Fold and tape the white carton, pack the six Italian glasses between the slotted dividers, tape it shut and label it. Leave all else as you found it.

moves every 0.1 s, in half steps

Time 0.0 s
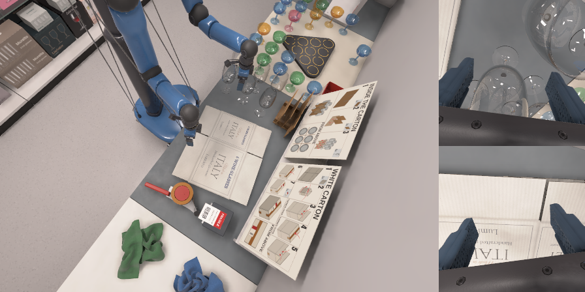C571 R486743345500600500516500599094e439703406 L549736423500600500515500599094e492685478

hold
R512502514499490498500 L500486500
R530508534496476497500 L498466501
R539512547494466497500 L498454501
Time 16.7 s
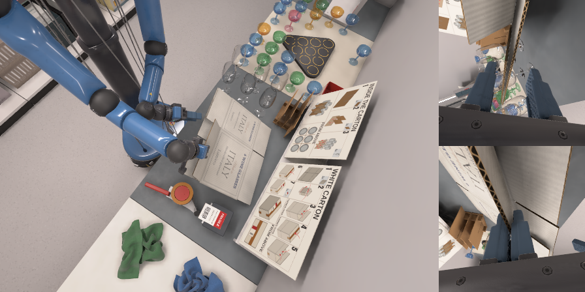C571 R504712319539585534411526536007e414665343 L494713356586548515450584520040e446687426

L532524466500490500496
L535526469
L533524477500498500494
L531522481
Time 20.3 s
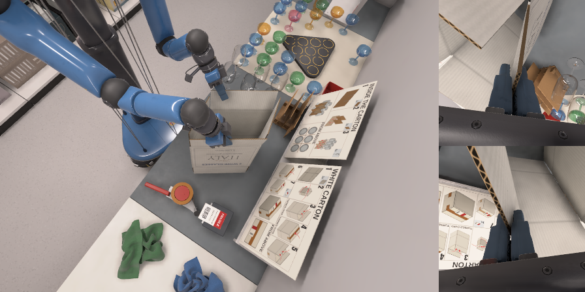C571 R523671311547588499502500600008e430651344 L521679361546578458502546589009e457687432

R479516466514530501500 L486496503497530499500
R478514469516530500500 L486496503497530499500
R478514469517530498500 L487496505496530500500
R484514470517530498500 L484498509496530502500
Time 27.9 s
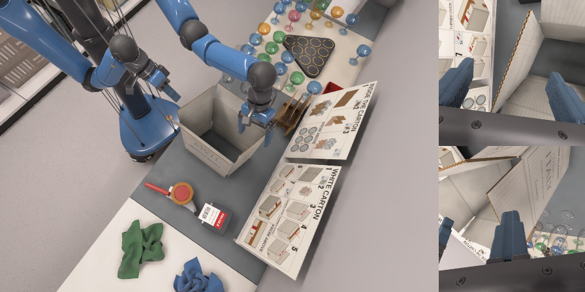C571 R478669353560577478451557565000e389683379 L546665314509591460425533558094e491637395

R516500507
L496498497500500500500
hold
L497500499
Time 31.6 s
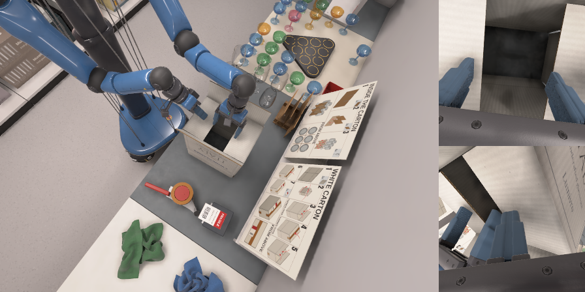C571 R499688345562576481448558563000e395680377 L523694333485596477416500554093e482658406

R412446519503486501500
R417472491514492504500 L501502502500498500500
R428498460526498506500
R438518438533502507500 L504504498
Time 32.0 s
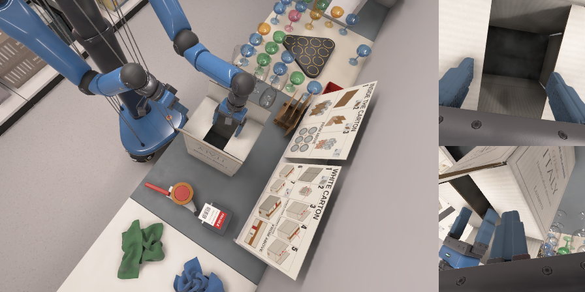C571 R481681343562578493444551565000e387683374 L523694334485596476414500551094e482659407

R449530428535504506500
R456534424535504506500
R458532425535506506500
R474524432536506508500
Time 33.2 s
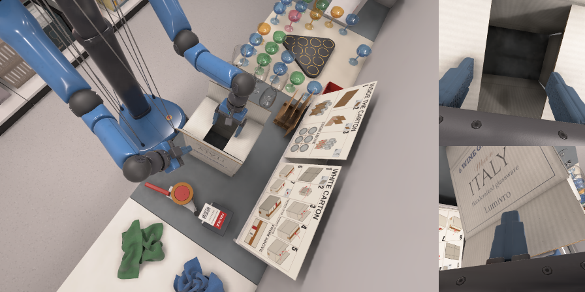C571 R489683307554568550451477584000e405656336 L523694334485596477414499551094e482658407

R544482476523504504500
R540486478520504503500
R537484496514504501500
R532482526
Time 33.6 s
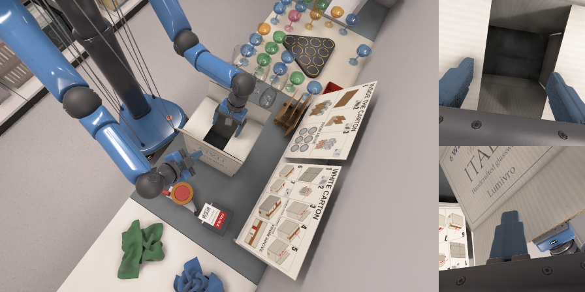C571 R498679304554560559454463581000e412639328 L523694334485596477414499551094e482658407

R532484546
R534486557
R534490557
R534496554
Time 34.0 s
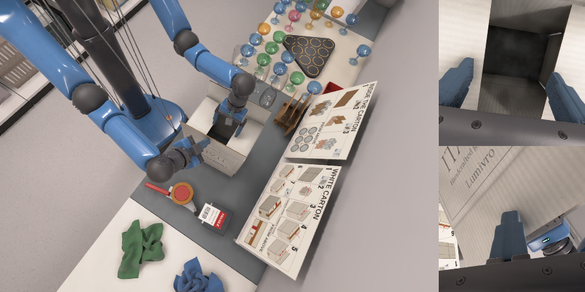C571 R505675315554560558454463581000e415645335 L523694334485596477414499551094e483658407

R530502545496498500500
R521506534487498501500
R516508525482498501500
R515510524482496501500
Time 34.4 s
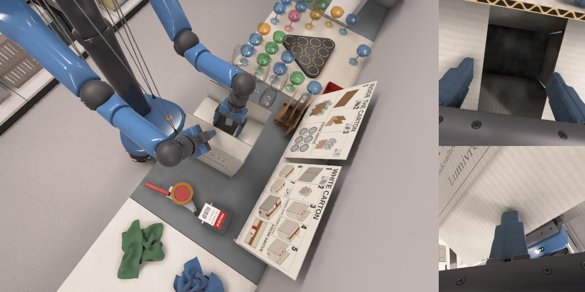C571 R510677322553566553454470583000e417649341 L524694334486596477414499551094e483658407

R517516527477494504500
R521528534469494506500
R519526531472496504500
hold
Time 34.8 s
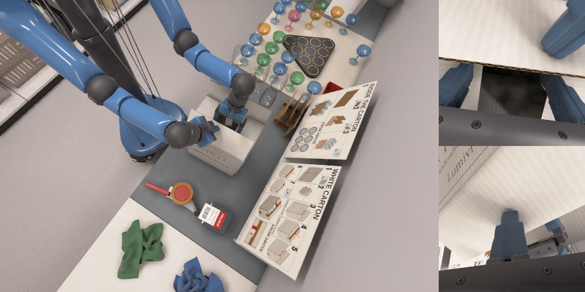C571 R513681328550577541451485586000e419652347 L524694334486596477414499551094e483658407

hold
R503506501
hold
R505504504 L503494501494500494493
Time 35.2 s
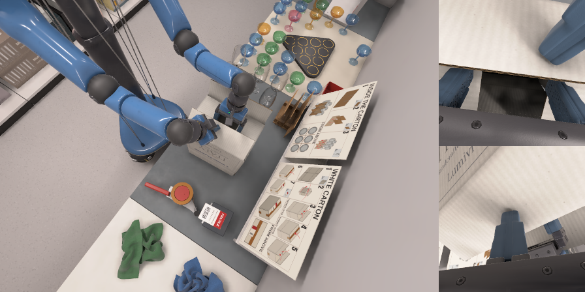C571 R513681329550577540451486586000e419652348 L523694334486596477414500551094e483658407

R508502514503496501500 L509474511488498482500
R512512521496494502500 L513460520482498476486
R514530525481496503500 L515452524478498473500
R511544524471498505500 L514442526476500477484
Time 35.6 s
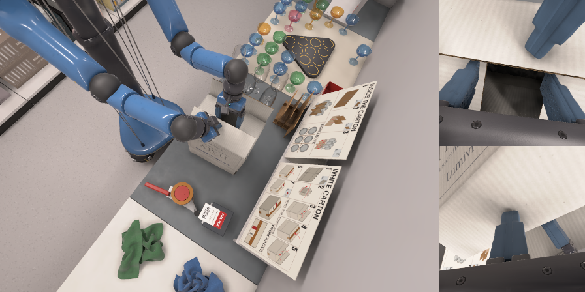C571 R515683332548580537449491585000e420652350 L525686338502594465415520549080e478666413

R511550519470498507500 L509432525472504486500
R508552514474500507500 L505426522467508491480
R504542507482500505500 L506426519468510492500
R502530504 L510434531473514492478
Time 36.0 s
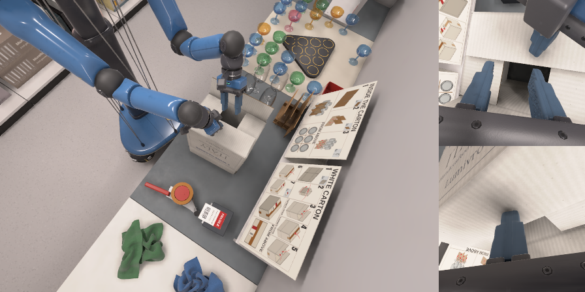C571 R517691335544587522449505586000e421656357 L527670343508583444420539546046e477671420

L520454548480520488500
R500516500499500503500 L527478561487524484481
L533492568492526482500
L536508569497524481485
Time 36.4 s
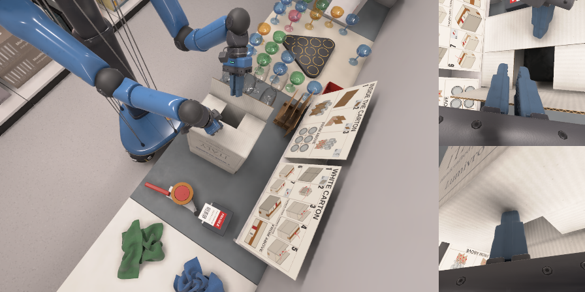C571 R517691335544587521449506586000e421656357 L531663356507575434434553553014e480673429

L535524568497524481500
L526550552497518486500
L516578530499508494500
L500570496
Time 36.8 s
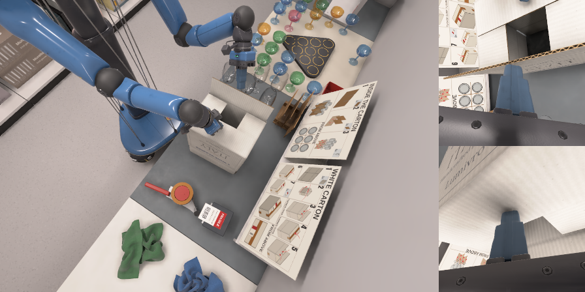C571 R517691335544587520449506586000e421656357 L537673368506573432448561560000e477678438

L479526457502502499500
L467498436
L465496432500500500500
L466504434
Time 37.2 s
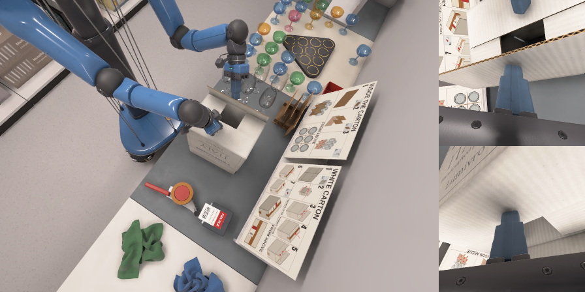C571 R517691335544588520449506586000e421655357 L531676357506573432448561561000e473679435

L468520438
L470532441
L474542448
L477552458
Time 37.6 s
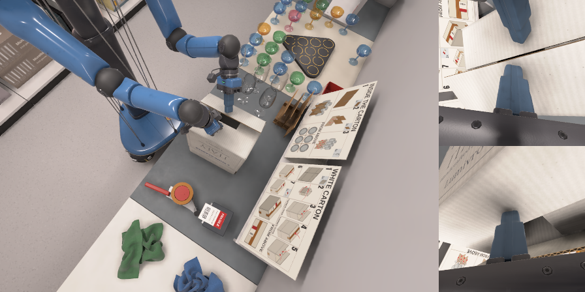C571 R517691335544588520449506586000e421655357 L525683346506573432448561561000e469679432

L483560468
R501506502509500500500 L489542481
R498488496519500497500 L501504497
R493470488527500494500 L507476508
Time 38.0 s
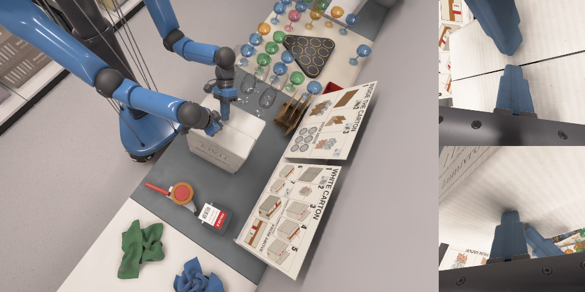C571 R517689335545586525449501586000e421655356 L522689342506573432449561560000e467680432

R490462482528500493500 L509466513
R486464478528500493500 L512466518
R484468475529502495500 L515470528
R484470470530504497500 L518472533
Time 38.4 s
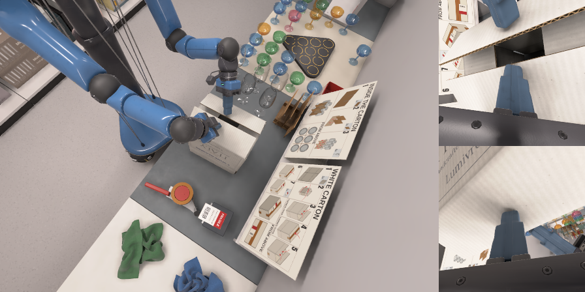C571 R514681331549576543449485585000e420651348 L525682346506573432448561560000e469679432

R483470468532504496500 L520472532
R486478475525504495500 L516478525
R493488488 L507490512
hold
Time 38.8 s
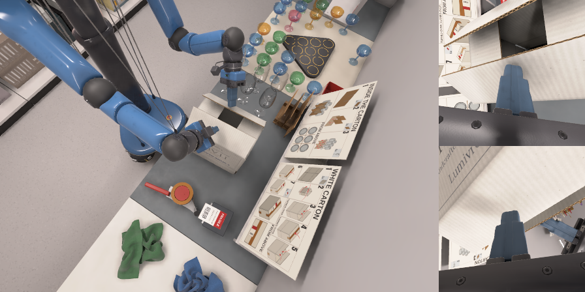C571 R512677326552567554451472582000e418648342 L528678351506573432448561560000e472679433

hold
R498500501
hold
hold
R496502497 L498500496
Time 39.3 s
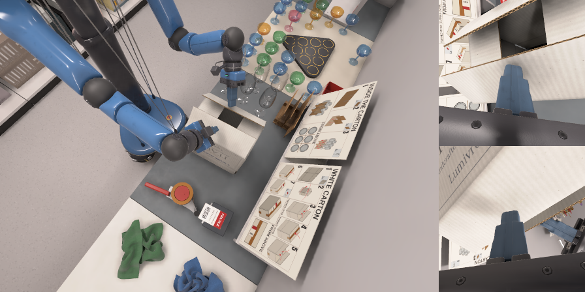C571 R511677326552567554451472582000e418648342 L528678351506573432448560560000e472679433

L496498497
L497498499
hold
R500500500
R499500498
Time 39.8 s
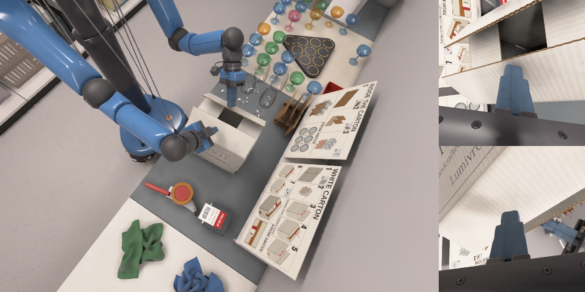C571 R511677325552567554451472582000e418649342 L527677351506573432448560560000e472678433

R491482484503504501500 L509482516
R480460463506510503500 L519460535
R480466463507520505500 L517462532
R489490481511530508520
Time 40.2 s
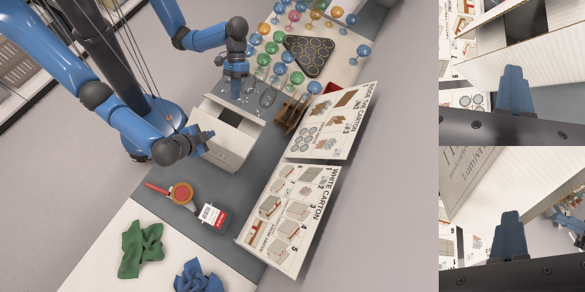C571 R508671319556566550462467586000e416648339 L531671356506573432448561560000e475677433

R496504493514534508500
R499506494514534508540 L498500501
R497510495512534509540
R495510496512534509540
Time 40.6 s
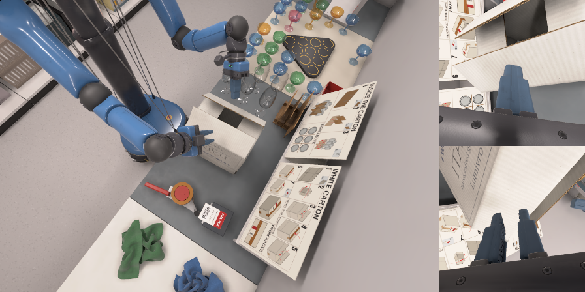C571 R507673317563566541488456589028e412655342 L530671356506573432448560560000e475677433

R495510496514532508535
R494512494515532510500
R493514495515534510500
R491514496514534508500
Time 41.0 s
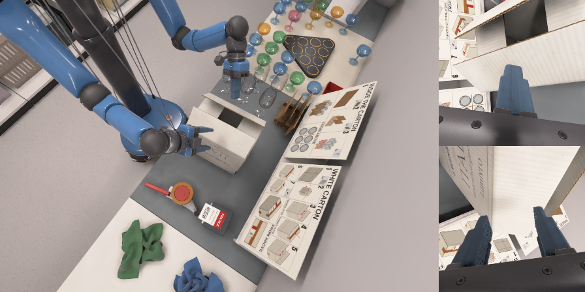C571 R506676316568567531514446583055e408661346 L530671356506573432448560560000e475677433

R488514495514532508500
R487516493514534508500
R489518492514534508500
R487518493514532508500
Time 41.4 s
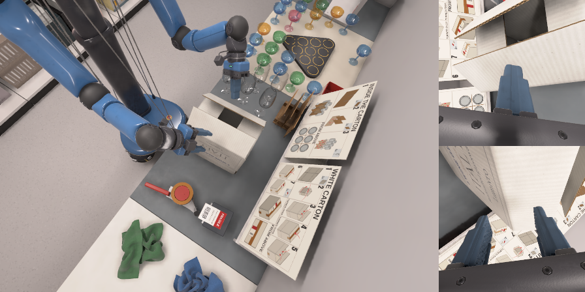C571 R503680315570568521538440570055e404666350 L530671356506573432448560560000e475677433

R486518492512534509500
R485520490512534509500
R484522491514534508500
R481522490514534508500
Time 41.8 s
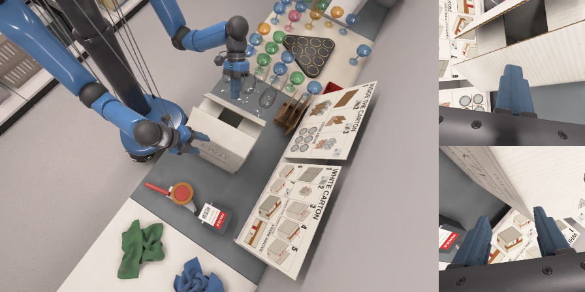C571 R500685312569572509559437551055e401670353 L530671356506573432448560560000e475677433

R481524490514532508500
R480524488514534508500
R478526489514534508500
R477526487512534509500
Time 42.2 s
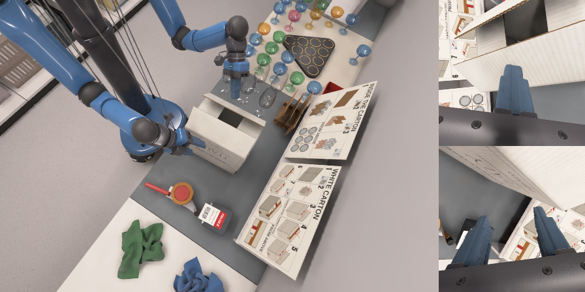C571 R495690310565576500573437527055e398673356 L530671356506573432448560560000e475677433

R476528486512534509500
R476526486513534507500
R474528487513534507500
R472530486514534508500
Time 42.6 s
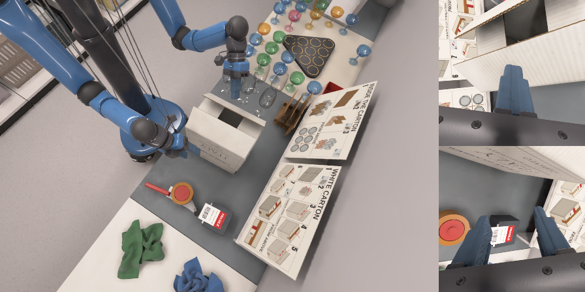C571 R490697307559580491580440500055e395675358 L530671356506573432448560560000e475677433

R479520491508524507500
R491508496
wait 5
R500498500
hold
